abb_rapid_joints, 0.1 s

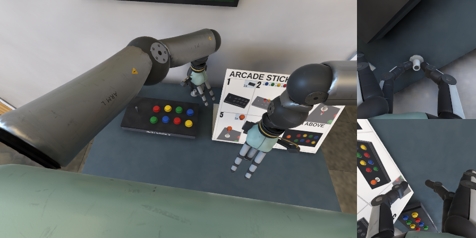R joints 102 47 -115 137 -72 -6 18, 357 -201 924, 0 1 -100, -94 35 0, 37, tips 0 -28 145, 23 98 133, 0 26 146, -23 98 133. L joints 84 -17 -138 27 -59 36 15, 661 4 826, 0 1 -100, 65 76 0, 15, tips 0 17 145, 23 -102 129, 0 -15 146, -23 -102 129. Torso joints 765. Base. Head 8 60. Camera 122 7 1475, 49 7 -87, 14 -99 0
T_ROB_R: MoveAbsJ [102.1,46.7,-115.0,137.1,-72.5,-6.4,18.1], vmax, fine, tool0;
T_ROB_R: g_MoveTo 36.6;
T_ROB_R: Set_thumb [0.0,-27.9,144.6];
T_ROB_R: Set_index [23.0,98.4,132.8];
T_ROB_R: Set_middle [0.0,26.4,146.2];
T_ROB_R: Set_ring [-23.0,98.0,133.2];
T_ROB_L: MoveAbsJ [83.7,-16.5,-137.6,26.7,-59.2,35.8,15.3], vmax, fine, tool0;
T_ROB_L: g_MoveTo 14.7;
T_ROB_L: Set_thumb [0.0,17.3,144.6];
T_ROB_L: Set_index [23.0,-102.3,129.5];
T_ROB_L: Set_middle [0.0,-15.2,146.5];
T_ROB_L: Set_ring [-23.0,-102.4,129.1];
Set_torso [765.5];
Set_base [0.0,0.0,0.0];
Set_head [8.0,59.9];

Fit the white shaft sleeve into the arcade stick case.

T_ROB_R: g_MoveTo 36.9;
T_ROB_R: Set_thumb [0.0,-28.1,144.6];
T_ROB_R: Set_index [23.0,101.7,129.5];
T_ROB_R: Set_middle [0.0,26.1,146.2];
T_ROB_R: Set_ring [-23.0,102.2,129.1];
T_ROB_L: MoveAbsJ [83.7,-16.6,-137.7,26.6,-59.2,35.9,15.4], vmax, fine, tool0;
T_ROB_L: g_MoveTo 0.0;
T_ROB_L: Set_thumb [0.0,14.7,143.7];
T_ROB_L: Set_index [23.0,-102.6,129.3];
T_ROB_L: Set_middle [0.0,-10.8,144.7];
T_ROB_L: Set_ring [-23.0,-102.0,129.6];
Set_base [-0.1,-0.1,0.0];
Set_head [7.9,59.7];
